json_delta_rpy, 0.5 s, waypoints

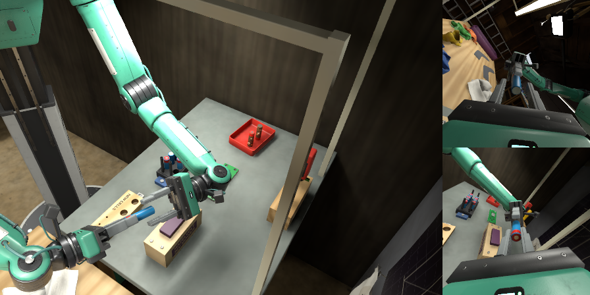R 605 208 237, -26 95 -15, 65 29 70, 20. L 593 258 229, 25 -96 16, -65 -4 76, 45. Camera 1068 178 903, -63 34 -70, 43 90 6

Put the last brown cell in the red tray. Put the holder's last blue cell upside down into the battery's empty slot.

{"right": {"position": {"x": 0.0, "y": -0.4, "z": 0.2}, "rotation": {"roll": 0.1, "pitch": 0.0, "yaw": 0.0}, "grip": 0.01}, "left": {"position": {"x": -0.7, "y": -0.7, "z": 0.2}, "rotation": {"roll": -0.1, "pitch": 0.1, "yaw": 0.3}, "grip": 0.01}}
